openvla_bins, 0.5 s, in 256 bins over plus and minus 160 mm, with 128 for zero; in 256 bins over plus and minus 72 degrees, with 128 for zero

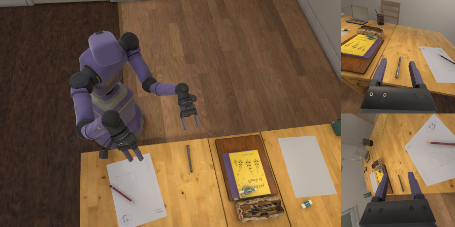R -133 167 898, 43 84 34, -79 16 59, 44. L 95 55 1081, 23 94 -24, -97 19 -17, 50. Camera 1140, 7 -44 -90

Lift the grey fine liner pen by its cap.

125 145 162 128 127 128 165 125 144 162 129 128 128 188
